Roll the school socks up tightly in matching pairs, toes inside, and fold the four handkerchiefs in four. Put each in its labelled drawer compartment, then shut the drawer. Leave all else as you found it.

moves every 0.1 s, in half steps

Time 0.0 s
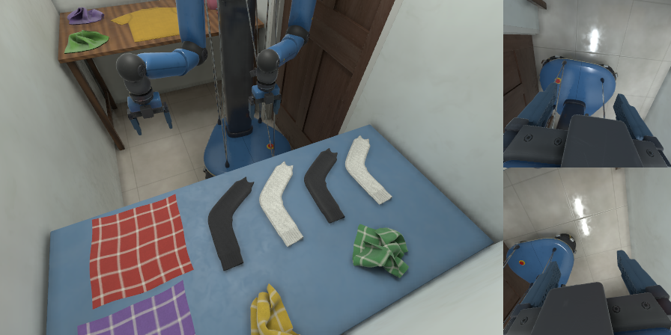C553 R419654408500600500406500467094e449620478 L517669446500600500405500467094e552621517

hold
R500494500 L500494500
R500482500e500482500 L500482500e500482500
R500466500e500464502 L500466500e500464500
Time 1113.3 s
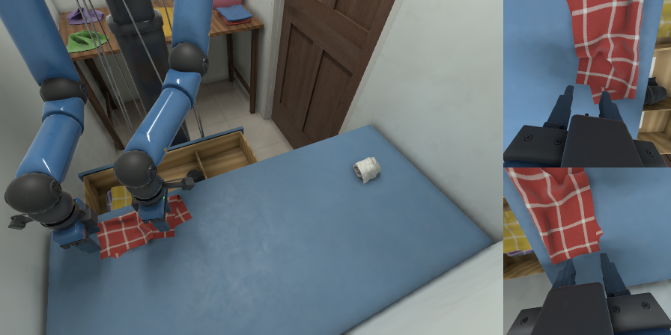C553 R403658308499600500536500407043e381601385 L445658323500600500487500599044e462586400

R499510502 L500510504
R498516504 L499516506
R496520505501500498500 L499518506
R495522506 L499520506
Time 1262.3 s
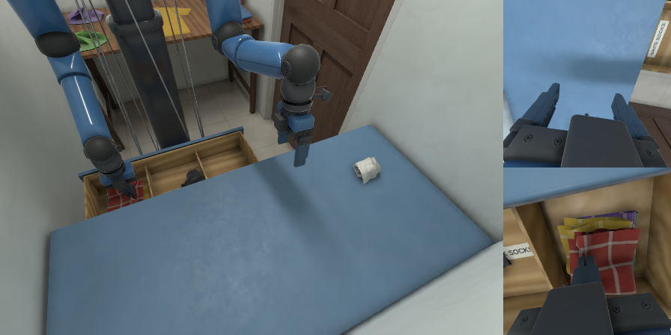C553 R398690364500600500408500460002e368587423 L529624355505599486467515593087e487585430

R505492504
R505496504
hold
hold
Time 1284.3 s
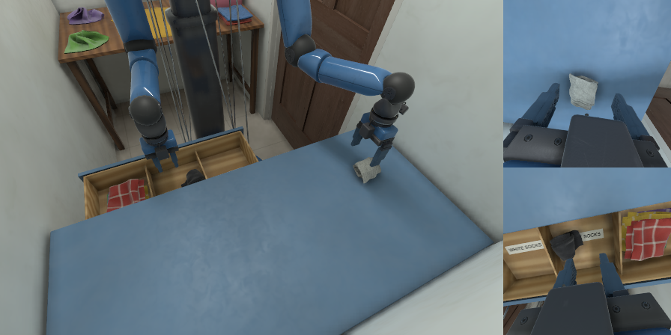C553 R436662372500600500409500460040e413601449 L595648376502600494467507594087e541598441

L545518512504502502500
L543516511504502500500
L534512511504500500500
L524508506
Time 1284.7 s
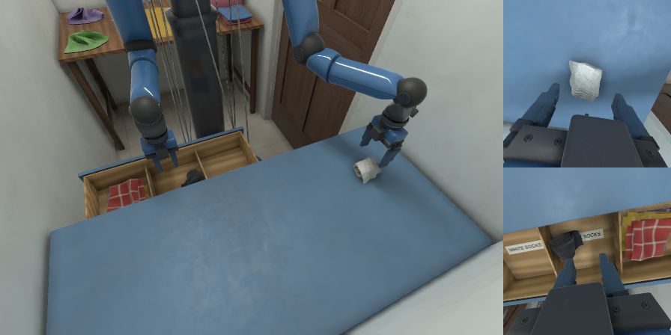C553 R436662372500600500409500460040e413601449 L603651378501600496467504594087e547595438

L514504504
L504500502500500500500
L500500500
hold
hold
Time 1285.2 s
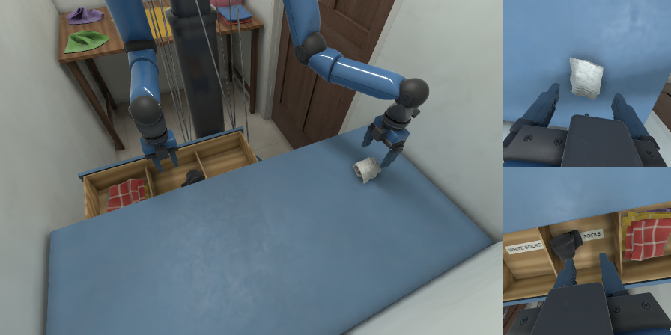C553 R436662372500600500409500460040e413601449 L605652378501600496467504594087e548595438

L500504500
L500510500
L500516500
L501524498
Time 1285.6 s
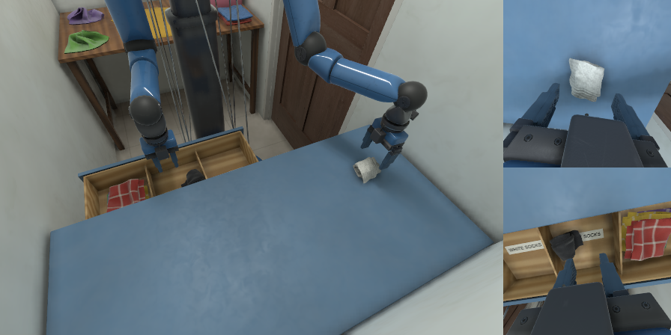C553 R436662372500600500409500460040e413601449 L605654378501600496467504594087e548595438

L499530497
L499532497
L501534498
L500534500
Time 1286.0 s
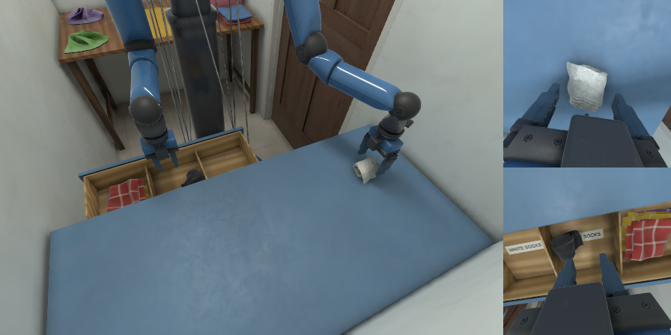C553 R436662372500600500409500460040e413601449 L605662378501600497467503594087e549594437

L498532499
L499528497
L501522498
L501516498
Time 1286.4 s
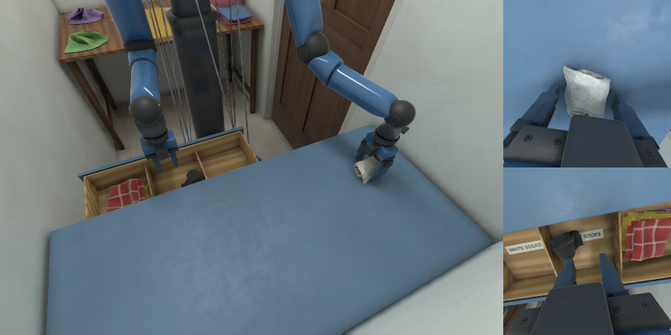C553 R436662372500600500409500460040e413601449 L605668378501600497467504594087e550593436

L500508500
L500502500
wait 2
L499500502500500500489
hold
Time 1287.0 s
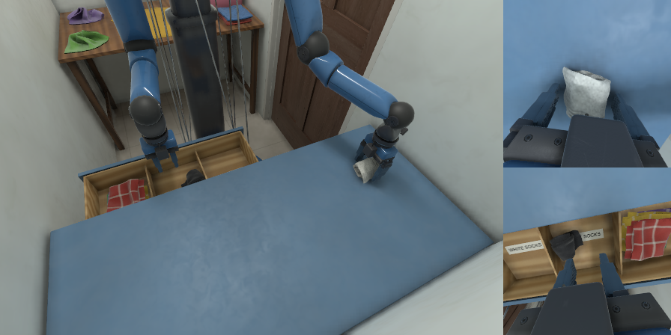C553 R436662372500600500409500460040e413601449 L605669378501600496467504594087e550593436

L500500500
hold
hold
L500498500500500500491
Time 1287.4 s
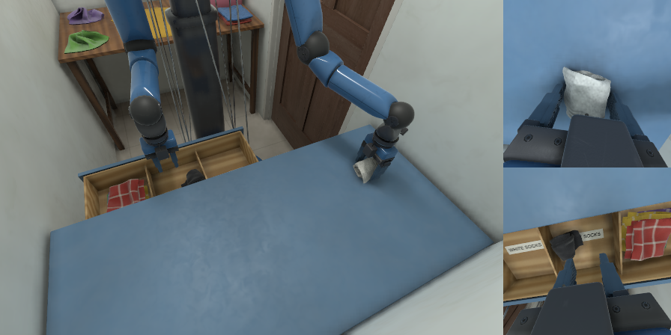C553 R436662372500600500409500460040e413601449 L605669377501600496467504594076e550593436

hold
L500500500500500500490
L500500500500500500490
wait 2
L500500500500500500493
hold
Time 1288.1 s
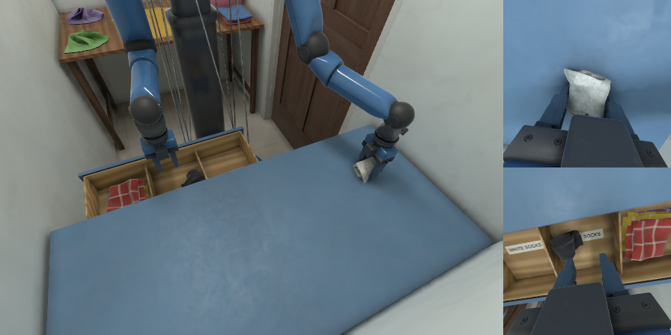C553 R436662372500600500409500460040e413601449 L605669377501600496467504594057e550593436

hold
hold
hold
hold
L499500502500500500494
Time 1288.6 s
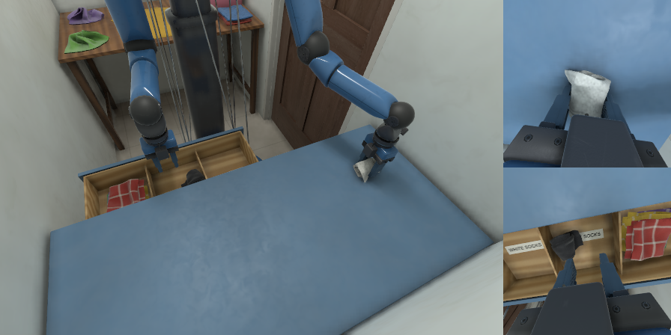C553 R436662372500600500409500460040e413601449 L605669377501600496467504594050e550593436

hold
hold
hold
L500500500500500500494
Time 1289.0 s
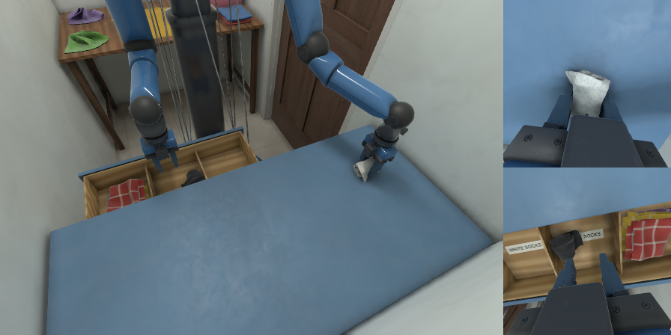C553 R436662372500600500409500460040e413601449 L605669378501600496467504594044e550593436

hold
hold
hold
L500498500500500500495
hold
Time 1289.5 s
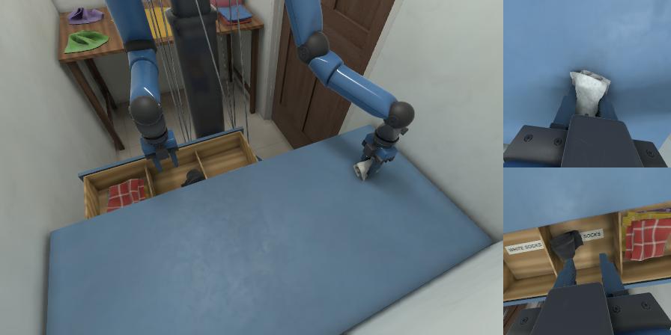C553 R436662372500600500409500460040e413601449 L605669378501600496467504594033e550593436

hold
hold
L500500500500500500497
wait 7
L500500500500500500495
hold
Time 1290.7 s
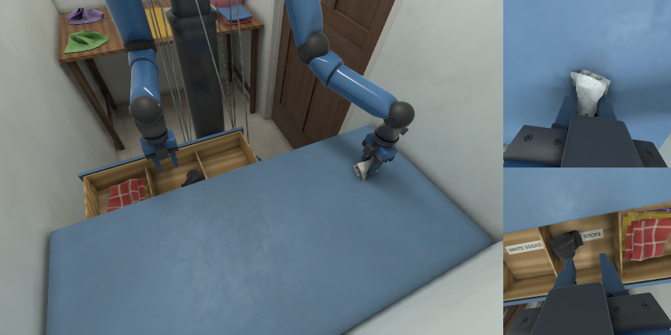C553 R436662372500600500409500460040e413601449 L605669378501600497467504594031e550593436

L500500500500500500495
hold
hold
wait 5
L500496500
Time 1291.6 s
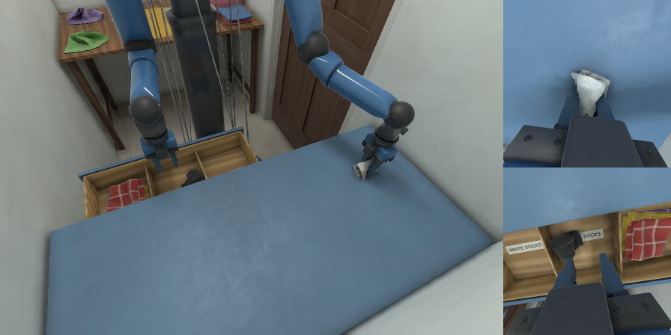C553 R436662372500600500409500460040e413601449 L605669378501600497467504594026e550593436

L500488500
L500482500
L498476499
L498472499
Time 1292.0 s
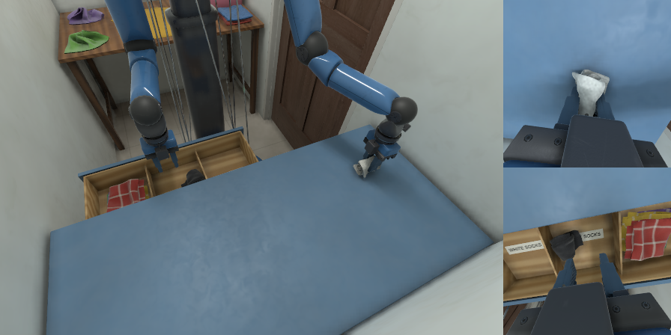C553 R436662372500600500409500460040e413601449 L605665377501600496467504594026e549594436

L497470501
L497468501
L498468499503500499500
L497470501
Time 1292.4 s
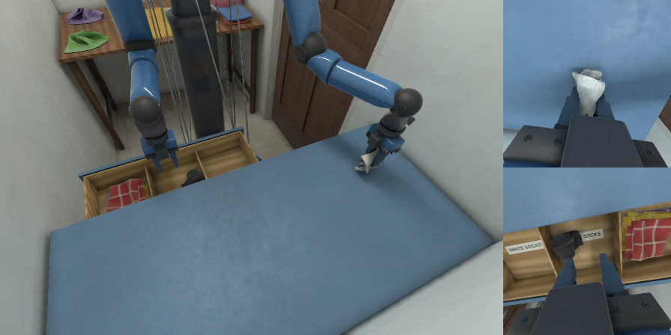C553 R436662372500600500409500460040e413601449 L604658377502600497467503594026e548594437

L496470500500500500500
L493472501
L490472502
L490470502
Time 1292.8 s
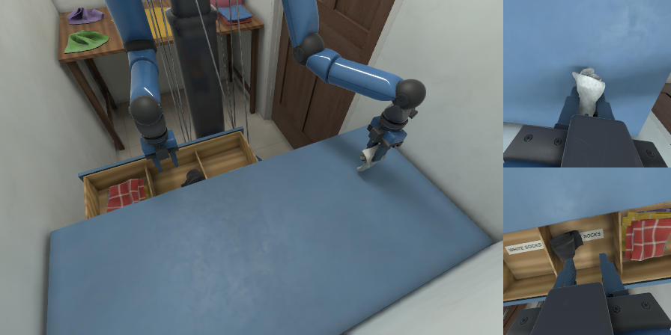C553 R436662372500600500409500460040e413601449 L603652378502600497467503594026e547595438

L488470501
L488474503
L488478503
L490482502
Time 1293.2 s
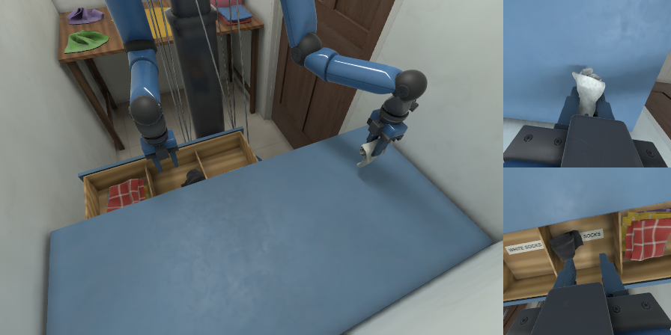C553 R436662372500600500409500460040e413601449 L600646378502600497467503594026e545596439

L493488501
L496494500
hold
hold
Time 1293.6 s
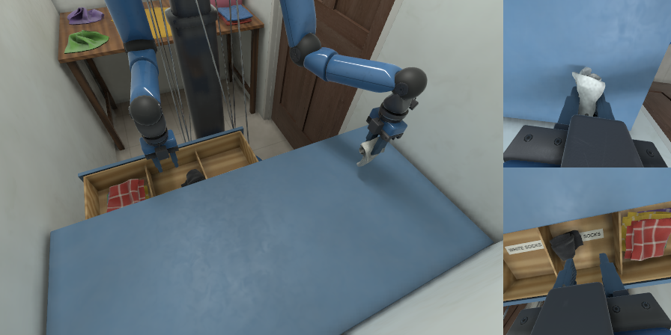C553 R436662372500600500409500460040e413601449 L599644378502600497467503594026e545596439

hold
hold
hold
hold
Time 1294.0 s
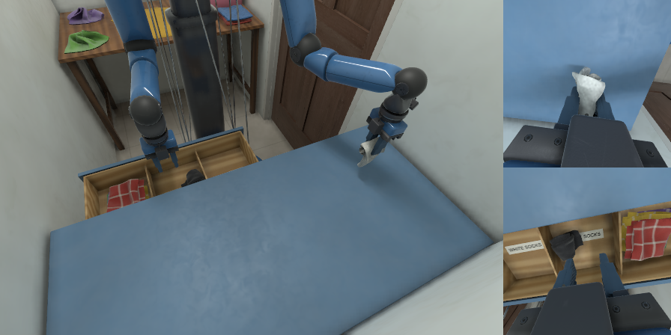C553 R436662372500600500409500460040e413601449 L599644378502600497467503594026e545596439

hold
hold
L497498501
L490500502500496500500
L480500504500492500500
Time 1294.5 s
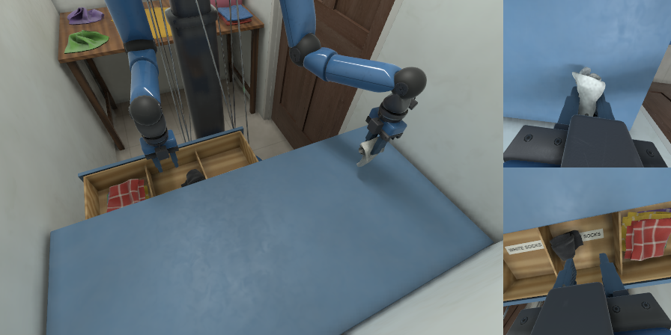C553 R436662372500600500409500460040e413601449 L598645379502600497466503594026e544597439

L469500506500486500500
L457502507500482500500
L450504508499480502500
L445504510501478503500
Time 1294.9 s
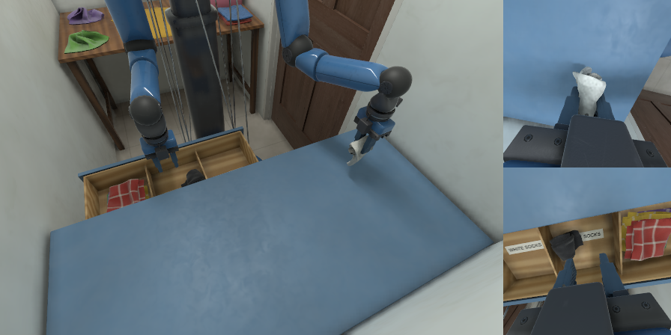C553 R436662372500600500409500460040e413601449 L589645380502600497454503589026e539599443

L445502510502478501500
L445502510500478500500
L443504509499478502500
L445504510499478502500
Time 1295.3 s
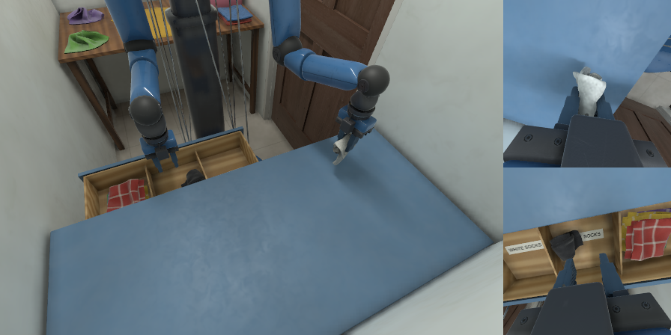C553 R436662372500600500409500460040e413601449 L578646382502600498441503581026e532602449

L445504510500478500500
L443504509502478501500
L445504510501476503500
L445504510499476502500
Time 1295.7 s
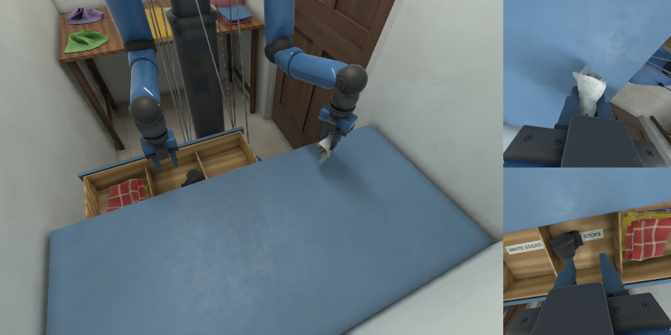C553 R436662372500600500409500460040e413601449 L564647385502600498426502568026e526604455

L445504510499478502500
L445502510499478502500
L445502510500478500500
L445504510502478501500
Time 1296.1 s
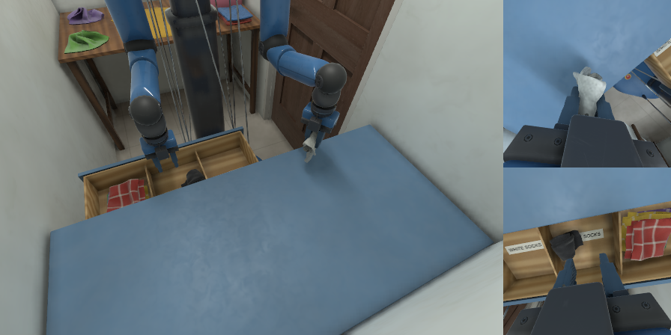C553 R436662372500600500409500460040e413601449 L552647387502600498416503554026e522605461

L443504509501478503500
L442504511499478502500
L444502512499480502500
L443502514499480502500
